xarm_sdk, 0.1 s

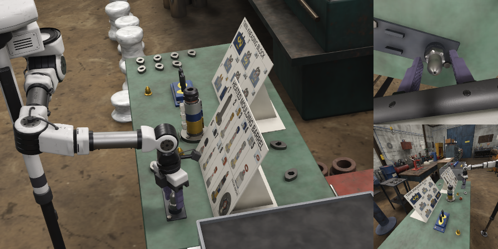R 475 -453 47, 0 1 -100, 27 -96 -1, 46. Base. Camera 128 -1751 1166, 25 80 -54, 93 -36 -10
arm.set_servo_cartesian([474.7, -453.3, 46.5, -179.6, -0.2, 15.8])
arm.set_gripper_position(355)
base.move(0.0, 0.0, 0.0)

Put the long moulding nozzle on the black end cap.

arm.set_servo_cartesian([474.7, -453.2, 38.5, -179.7, -0.2, 15.8])
